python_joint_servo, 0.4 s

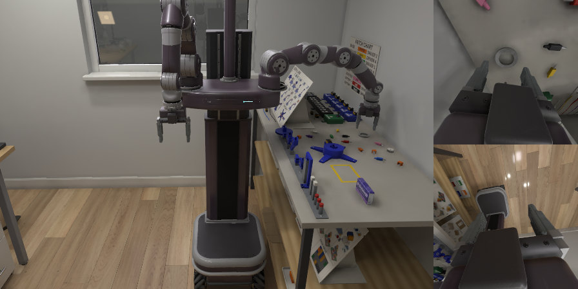R joints 8 18 24 123 0 16 -9, 343 -228 192, 0 0 -100, 0 -100 0, 94. L joints 104 78 6 49 -9 44 -117, -98 723 52, -12 4 -99, -34 -94 0, 72. Torso joints 796. Base. Camera 1550 -84 725, -91 1 -42, 2 100 -1
right.servo_j([0.146, 0.312, 0.414, 2.144, 0.006, 0.273, -0.152])
right.gripper.move(0.094)
left.servo_j([1.816, 1.365, 0.104, 0.848, -0.158, 0.759, -2.051])
left.gripper.move(0.072)
torso.move(0.796)
base.move(0.000, 0.000, 0.000)

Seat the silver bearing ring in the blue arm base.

right.servo_j([0.146, 0.312, 0.414, 2.144, 0.003, 0.273, -0.149])
left.servo_j([1.817, 1.380, 0.102, 0.833, -0.164, 0.752, -2.046])
